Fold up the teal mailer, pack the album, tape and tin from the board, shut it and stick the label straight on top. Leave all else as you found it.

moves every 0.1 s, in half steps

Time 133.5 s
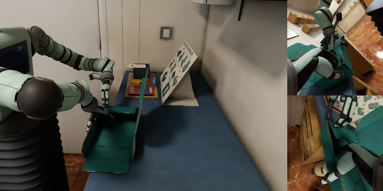C525 R457620443491599492581512557081t513490603i518589604m503589605e443549362 L459609473505596471486529595032t513483605i518438605m504439604e410586561

Rm501501502 L516534487528526503500m500500502
L516554487521524501500i499498502
L516570490521520501500m499495504
R510502499500500500500m503499502 L508504497500500500500m499493504
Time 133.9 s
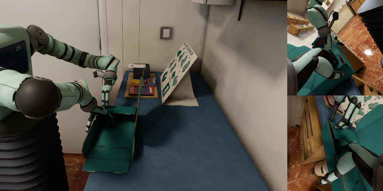C525 R457620443491599492581512557081t513490603i518589604m502591605e443549363 L460609471501598480498520598027t513483605i518441604m504444603e418582558

Li499494503m499491504
R504502499m502500501 Li499496501m500492503
Li500501500m500493503
Rm499502499 Li500503499m499493503
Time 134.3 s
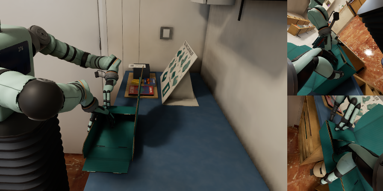C525 R458620443493600493582510557081t513490603i518589604m505588607e443549362 L462609471501598480498520598032t513483605i517436607m504440605e418582558

Rm499502499 Lm499493502
R500504494499500504500
R500502492 L499504499497496500500m500493502
R501502490m499501499 L499504501489486500500
